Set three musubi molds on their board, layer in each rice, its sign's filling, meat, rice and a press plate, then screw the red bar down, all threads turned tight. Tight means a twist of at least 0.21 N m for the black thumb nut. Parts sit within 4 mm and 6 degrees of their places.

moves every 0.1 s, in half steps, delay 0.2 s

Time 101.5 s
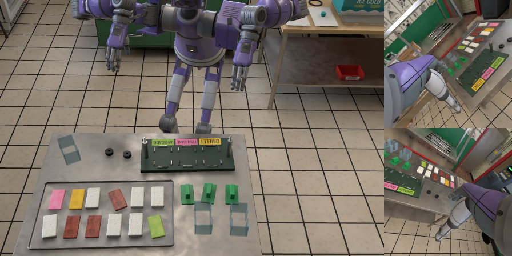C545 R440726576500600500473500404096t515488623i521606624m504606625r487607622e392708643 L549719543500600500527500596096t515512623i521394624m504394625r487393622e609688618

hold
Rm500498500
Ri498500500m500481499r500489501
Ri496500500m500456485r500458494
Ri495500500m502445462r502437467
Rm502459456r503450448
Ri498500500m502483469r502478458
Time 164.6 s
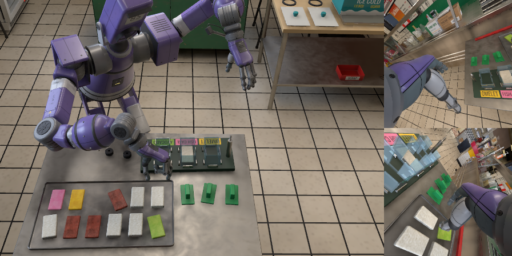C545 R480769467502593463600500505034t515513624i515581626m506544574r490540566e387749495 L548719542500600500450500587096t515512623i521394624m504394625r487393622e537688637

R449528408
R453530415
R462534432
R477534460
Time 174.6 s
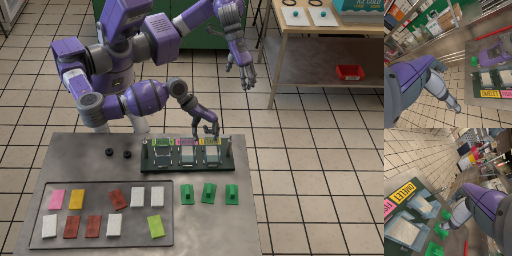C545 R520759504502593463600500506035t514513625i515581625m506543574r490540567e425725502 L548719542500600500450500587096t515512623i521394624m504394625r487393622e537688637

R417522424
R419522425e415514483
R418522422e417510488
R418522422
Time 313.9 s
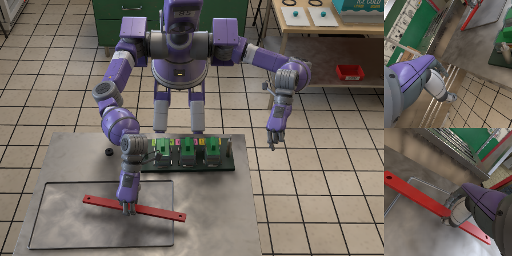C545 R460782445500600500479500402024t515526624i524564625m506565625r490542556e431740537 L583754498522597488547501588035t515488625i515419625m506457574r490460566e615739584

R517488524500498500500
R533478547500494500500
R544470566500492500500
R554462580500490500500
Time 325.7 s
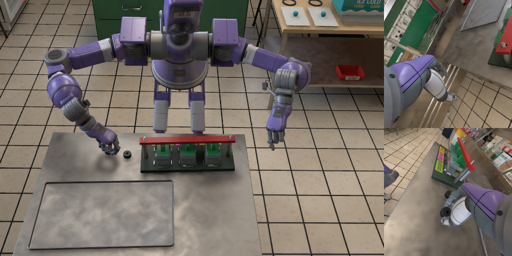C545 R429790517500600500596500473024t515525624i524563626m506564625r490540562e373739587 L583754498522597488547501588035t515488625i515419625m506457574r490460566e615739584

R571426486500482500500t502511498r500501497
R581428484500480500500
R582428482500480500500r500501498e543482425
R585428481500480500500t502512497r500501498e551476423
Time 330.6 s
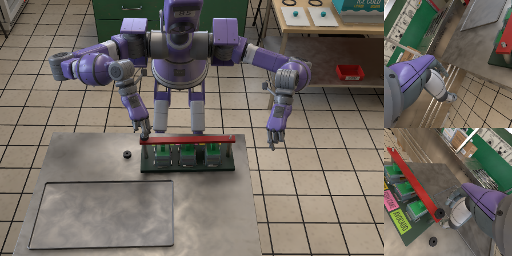C545 R463753510500600500549500413043t515517624i524576625m506576625r490540566e387726563 L583754498522597488547501588035t515488625i515419625m506457574r490460566e615739584

R446500514500430500500
R449526513500432500500
R452556512500436500500e485526522
R465592507500454500500e488530521
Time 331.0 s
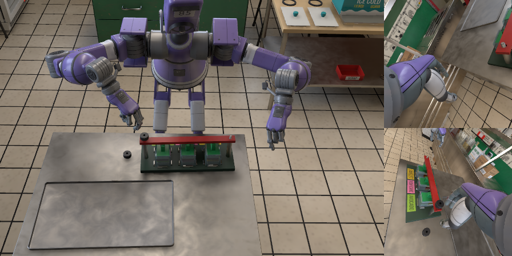C545 R452749513500600500585500448041t515519624i523575625m506575625r490540566e381728570 L583754498522597488547501588035t515488625i515419625m506457574r490460566e615739584

R483616503500476500500e491538518
R495620502e491534518
R499610502
R500578500
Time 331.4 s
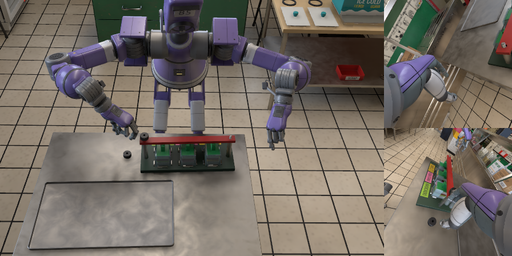C545 R447768514500600500596500473041t515519624i523575625m506575625r490540566e379734574 L583754498522597488547501588035t515488625i515419625m506457574r490460566e615738584

R500548500
R500524500
R500508500
R500502500
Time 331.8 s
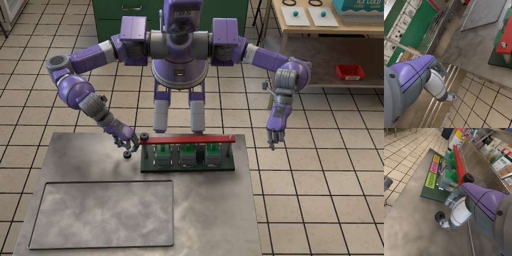C545 R446783514500600500596500473041t515519624i523575625m506575625r490540566e378740576 L583754498522597488547501588035t515488625i515419625m506457574r490460566e615739584

hold
hold
R500508500
R500518500
R500530500
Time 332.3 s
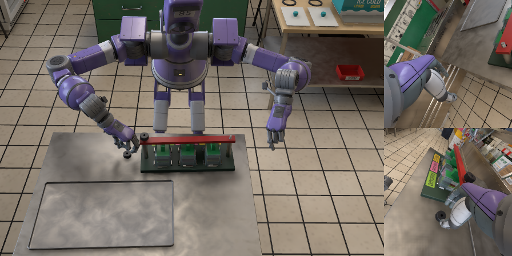C545 R446783514500600500596500473041t515519624i523575625m506575625r490540566e378740576 L583754498522597488547501588035t515488625i515419625m506457574r490460566e615739584

R500536500t500502500i500498500m500497500
R500534500t500504500i500496500m500495500
R500526500i500496500m500495500
R502514501t500504500i500496500m500495500
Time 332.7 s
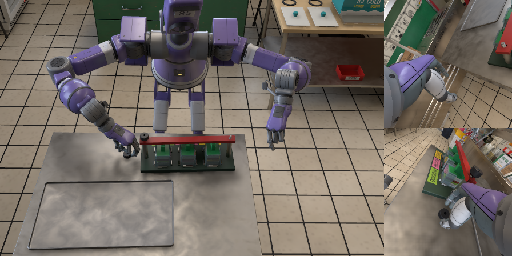C545 R446790514500600500596500473039t515519624i523574625m506573625r490540566e378742577 L583754498522597488547501588035t515488625i515419625m506457574r490460566e615739584

Rt499504500i500496500m500495500
R500500500i500496500m500495500
Rt500504500i500496500m500495500
Rt500499500i500496500m500500499
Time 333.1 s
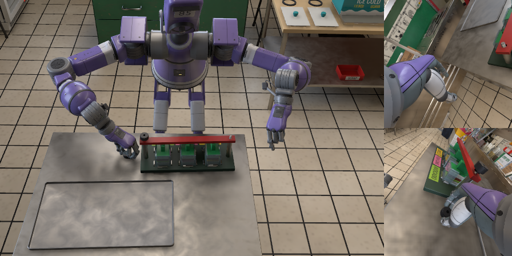C545 R447792514500600500596500473030t515524624i523569625m506567625r490540566e378743577 L583754498522597488547501588035t515488625i515419625m506457574r490460566e615739584

Ri500496500m500500499
Ri500495500
R500498500t500503500i501500500
R500494500t501508499i500499500m500498500r500500499
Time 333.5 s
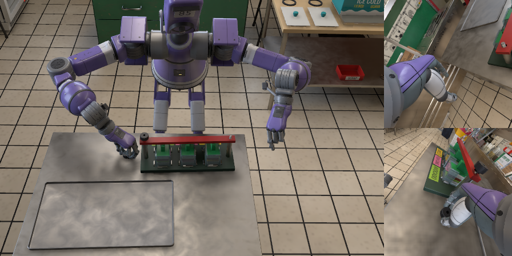C545 R446792514500600500596500473027t515523624i524564625m506566625r490540566e378743577 L583754498522597488547501588035t515488625i515419625m506457574r490460566e615739584

R500486500t501509498i499499499m500497499r500500497
R500474500t501505499m500498499
R500450500t500505499i499496499m500497499r500500497
R500424500t500506499r500500497
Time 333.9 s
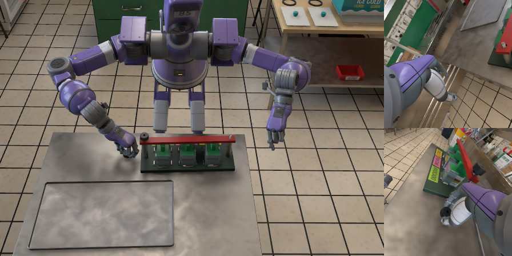C545 R446790514500600500596500473025t515526624i524565626m506566625r490540564e378743577 L583754498522597488547501588035t515488625i515419625m506457574r490460566e615739584

R500406500t500507499m500497499e503466490
R502394501r500500497
R504388500
R516396499502498501500r500501497
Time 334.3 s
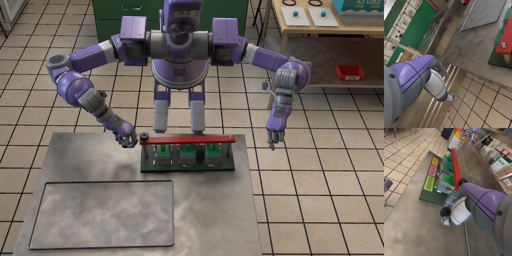C545 R446774514500600500596500473025t515525624i523565626m506565625r490540561e378738576 L583754498522597488547501588035t515488625i515419625m506457574r490460566e615739584

R543408499502494501500
R570426499500492500500t501508498i500496498m500496499r500501498e535470446
R594458499500492500500r500501498e545476440
R605484500500490500500e553484437
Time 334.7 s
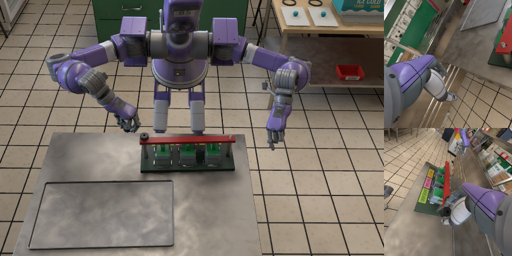C545 R452754514500600500597500475025t515525624i524565626m506565625r490541558e381732570 L583754498522597488547501588035t515488625i515419625m506457574r490460566e615739584

R612498499500490500500i499496499r500501499
R612504499500490500500
R612504499500490500500
R612502499498490499500e576490444
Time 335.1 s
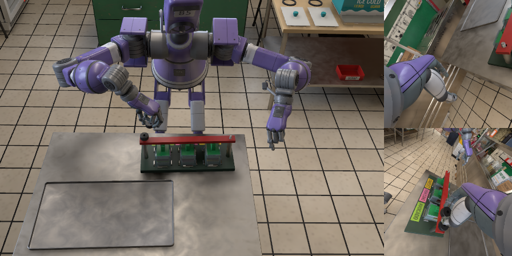C545 R474750514499600500598501481024t515526624i524565625m506565625r490542556e392728557 L583754498522597488547501588035t515488625i515419625m506457574r490460566e615739584

R612502499499490497500t501507499m500497499e581488448
R610500498499490497500e585488453
R612502499500490500500e593490456
R612502499498490499500e594488463
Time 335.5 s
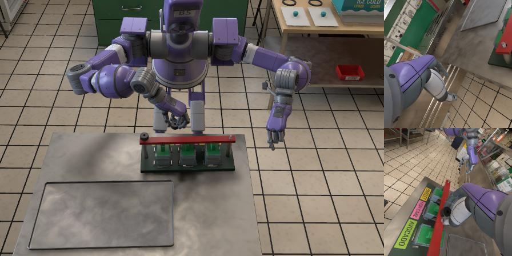C545 R494751514499600500599501488025t515526624i524565625m506565625r490543556e407726546 L583754498522597488547501588035t515488625i515419625m506457574r490460566e615738584

R612502499498490499500t501509498i499495499m500496498
R612502499499488497500t501511497m500495498
R612504499500488500500
R610504498500490500500
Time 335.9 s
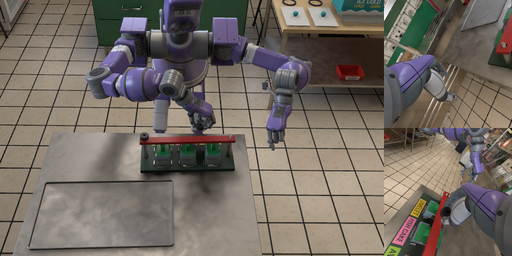C545 R519751514499600500600501496024t515525624i524564625m506565625r490543556e427724538 L583754498522597488547501588035t515488625i515419625m506457574r490460566e615738584

R598510499498492499500t501510498i499494499e593496497
R582516500499492497500e577498502
R549524500
R522522500
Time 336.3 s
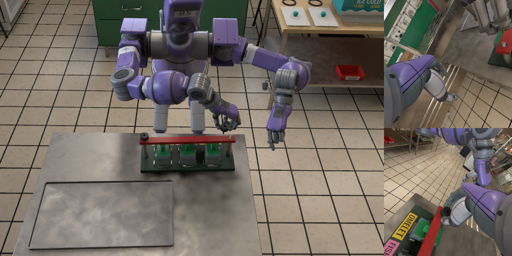C545 R539752514499600501600501503024t515526624i524564625m506565625r490543556e449724535 L584754498522597488547501588035t515488625i515419625m506457574r490460566e615739584

R503520499
R500506500
hold
R500500500
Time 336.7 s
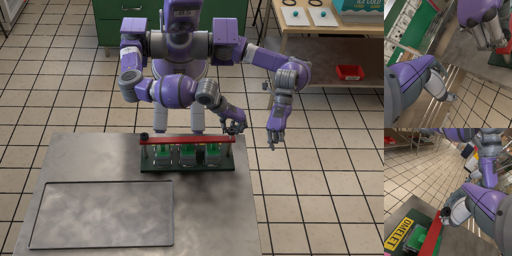C545 R546757514500600501600500505024t515526624i524564626m506565625r490543556e455725535 L583754498522597488547501588035t515488625i515419625m506457574r490460566e615738584

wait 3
R500508500
R498518499
R499522497
R501518498
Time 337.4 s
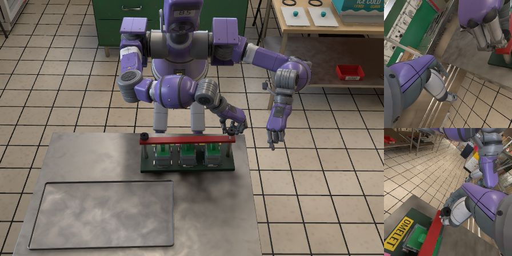C545 R546758514500600500600500505024t515526624i524564626m506565625r490543556e455726535 L583754498522597488547501588035t515488625i515419625m506457574r490460566e615738584

R500512500
hold
hold
hold
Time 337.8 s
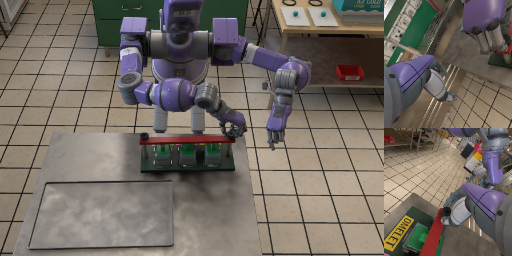C545 R545761513500600500600500505024t515526624i524564626m506565625r490543556e454728535 L583754498522597488547501588035t515488625i515419625m506457574r490460566e615738584

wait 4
R499502497
R499504497499506502500
R498504499499542502500
R499502497499580502500
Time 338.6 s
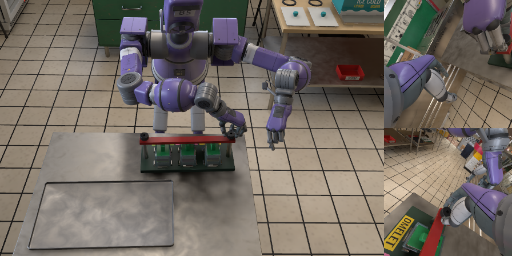C545 R545761513500600500600500505024t515526624i524564626m507565625r490543556e454728535 L583754498522597488547501588035t515488625i515419625m506457574r490460566e615738584

R499502497500600500500e478446505
R499502497498604499500
R498502499498608499500
R498502499500610500500t501509498i499494498m499496499
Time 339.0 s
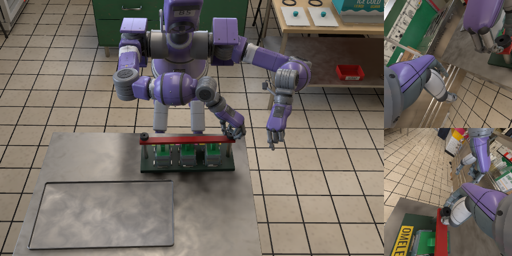C545 R545761513499600500595501469024t515526624i524564626m507565625r490543556e450722535 L583754498522597488547501588035t515488625i515419625m506457574r490460566e615739584

R499500497501586498500t500504499i499497499m500498499e551466514
R499500497500538500500t500499500i500501500m501500500
R498500499500506500500m500501500
Rt500499500i500502500m500502500
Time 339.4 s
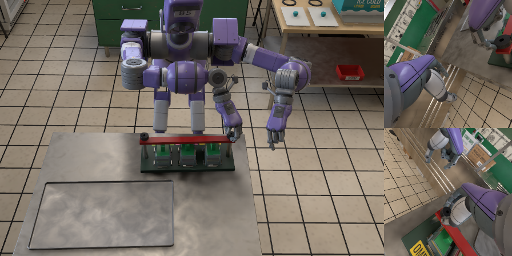C545 R545762513500600500544500410024t515525624i524564625m506565624r490543556e458713538 L584754498522597488547501588035t515488625i515419625m506457574r490460566e615739584

Rt500499500i500502500m500503500
Rt500497500i500504500m500504500
Rt499492500i500510500m500508501r500499504
Rt499494500m500507501r500498506
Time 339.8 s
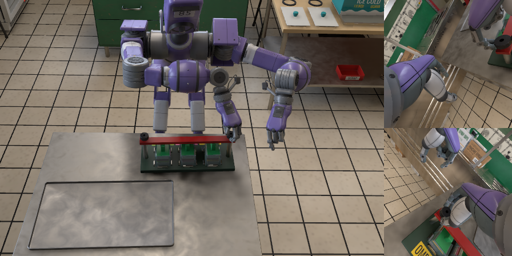C545 R545761513500600500542500409029t516523624i524567626m507567624r490543556e458712538 L583754498522597488547501588035t515488625i515419625m506457574r490460566e615739584

Rt500497500r500498508
Ri500501500m500502500
Rt500501500r500500504
R501500503r500500502
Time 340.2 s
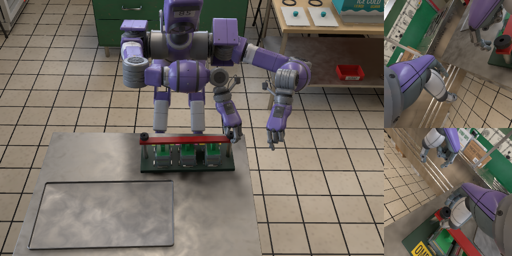C545 R545762513500600500542500409043t515517624i524576626m507575625r490541562e458712538 L583754498522597488547501588035t515488625i515419625m506457574r490460566e615739584

hold
hold
hold
Li500499500
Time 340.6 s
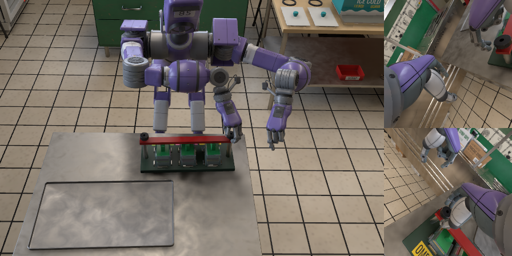C545 R545762513500600500542500409043t515518624i524576626m507575625r490540566e459712538 L583754498522597488547501588035t515488625i515419625m506457574r490460566e615739584

Lt500503501i501495501m500500506
Lt500511501i503488501m499498523
Lt500519500i505480500m498468545
Lt500520498i506481498m500442543
Li506488497
Lt500506498m502466505
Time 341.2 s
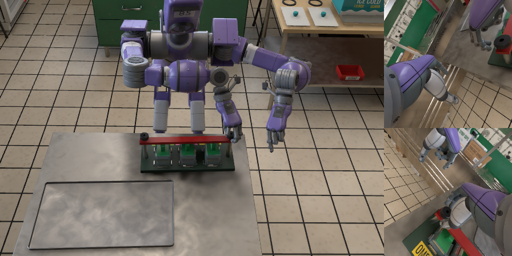C545 R545761513500600500542500409043t515518624i524576626m507575625r490540566e459712538 L583754498522597488547501588055t515499626i518406627m505452601r490460566e615739584

Lm501487499
Lm500494499
Lt500501500
Li500496499m500499500
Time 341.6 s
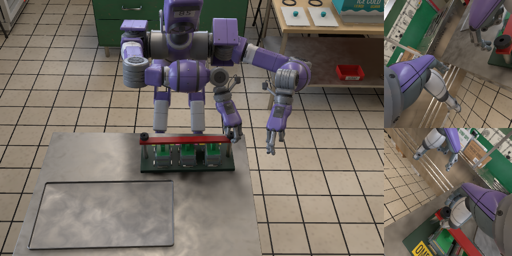C545 R545761513500600500542500409043t515518624i524576626m507575625r490540566e459712538 L583754498522597488547501588096t515511623i524398625m506396626r490460566e615739584

hold
hold
R500492500
R500480500500498500500
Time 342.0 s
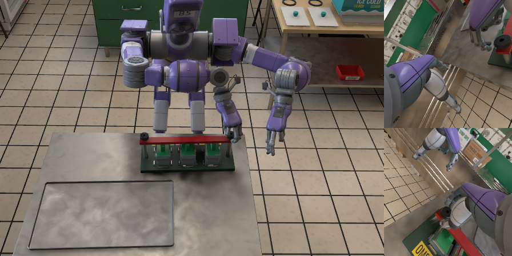C545 R545762513500600500542500409043t515518624i524576626m507575625r490540566e459712538 L583754498522597488547501588096t515512623i524395624m506394625r490460566e615739584

R489464499500490500500 L497500501500496500500
R474452498500476500500 L492498503499488502500t500499500i500503501m500501500
R457458497500458500500 L479498507498476504500t500494501i500509501m500506500
R442478496500442500500 L468496511497462505500t500489501i500514501m500512500
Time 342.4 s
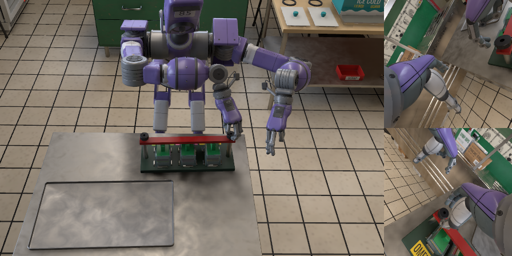C545 R544757513500600500546500411043t515518624i524576626m507575625r490540566e457711538 L583754498522597488545501589096t515512623i524394624m506394625r490460566e615739584

R433494496500432500500e402530495 L459496516498446508500t500485501i500512500m500512500
R430498497500430500500e409532500 L451494518497436510500t500487500i500511500m500512500
R432498498502430501500 L446492520497432512500t500487500i500511500m500512500
R432498498502430501500 L447492521495430511500t500486500i500511500m500512500e464500438
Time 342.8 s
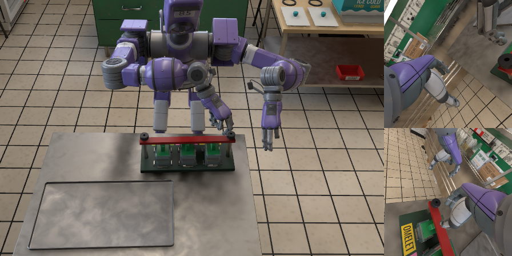C545 R532752512500600499578500438043t515518624i524576626m507575625r490540566e441713537 L576753501520598493516504599076t515499624i524409625m506406625r490460566e614739581

R431498495500430500500 L446494520497428512500t500493500i500509500m500512500e459484433
R433498496500432500500 L446494520497430512500t500496500m500505500e459462438
R435498497500434500500 L447494521497434512500t500497500i500503500m500505500e464424451
R439498497500438500500e488516501 L453494519497438510500e470390470
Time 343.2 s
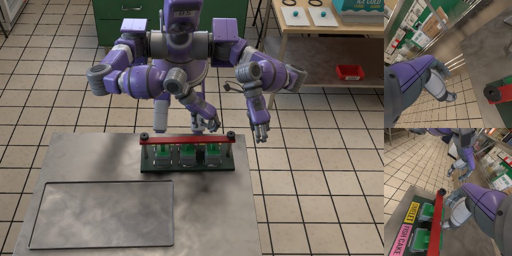C545 R518751512500600500598500481043t515518624i524576626m507575625r490540566e427721538 L565752505514599498467506594049t515486624i524422626m506421625r490460566e608739570

R441498498500440500500e498518499 L457494519497438510500i500503500e462378477
R437498496499436502500e505516498 L452494521497434510500i500500499e449378477
R435500497501432503500e512512495 L452496521497432512500i500499500e442394478
R433496496499430502500e516502494 L455498518497436510500i500499500e440420477
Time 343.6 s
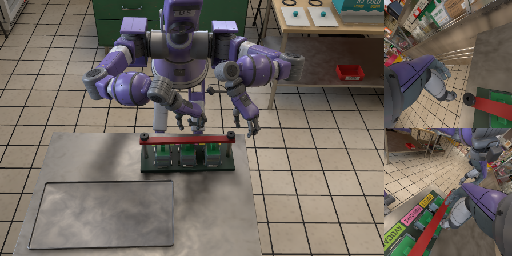C545 R505751512501600500597499525043t515518624i524576626m507575625r490540566e423726539 L555751510507600501429505570044t515483624i524425626m506424625r490460566e600719562

R432498498499428502500e518498495 L463508517498446508500e450450480
R430498497499430502500e518490495 L477520511499468506500e468472489
R433498496501432503500e514474498 L491526505498488504500e487484498
R433496496501430503500e513458500
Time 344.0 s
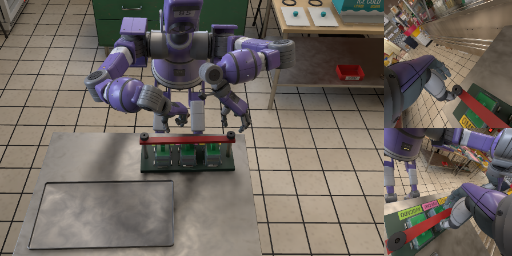C545 R491751511501600500573499568043t515518624i524576626m507575625r490540566e425728538 L546752513501600500407501536044t515483624i524424625m506424625r490460566e589703557

R436498498498432504500e508436506 L500506500500500500500e503504499
R436498498498434504500e506408516 Le500498500
R439496497499438502500e513390524
R442504496500442500500e516406526
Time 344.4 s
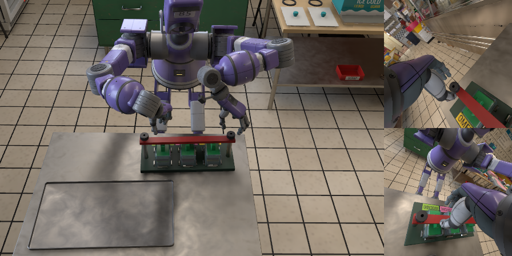C545 R478750510500600500533500594043t515518624i524576626m507575625r490540566e427720538 L545754514500600500406500533044t515483624i524424625m506424625r490460566e587701557

R448510497500450500500e515438519
R463520498499464502500
R483526498499482502500
R496522498
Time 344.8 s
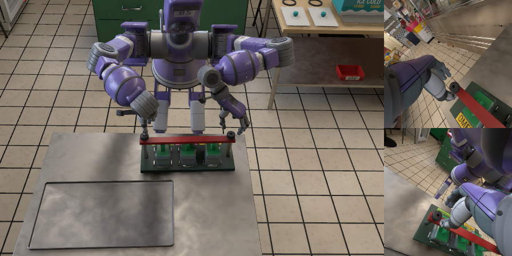C545 R466751510500600500495500600043t515518624i524576626m507575625r490540566e429702543 L545755514500600500406500533044t515483624i524424625m506424625r490460566e587700557

R500510500
hold
hold
hold
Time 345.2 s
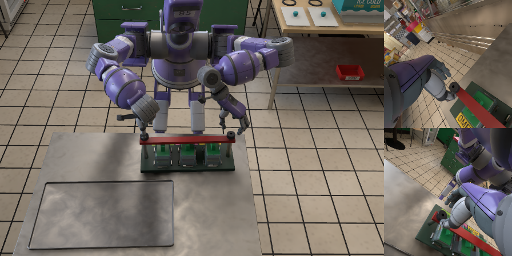C545 R465754510500600500490500600043t515518624i524576626m507575625r490540566e429703542 L545754513500600500406500533044t515483624i524424625m506424625r490460566e587701557

R500506500 L500506500
R500514500 L498514499
R500526500 L498526499
R500532500t500503500i500497500m500497500 L498532499t500497500i500503500m500503500
R500528500t500505500i500494500m500495500 L500528500t500495500i500505500m500505500
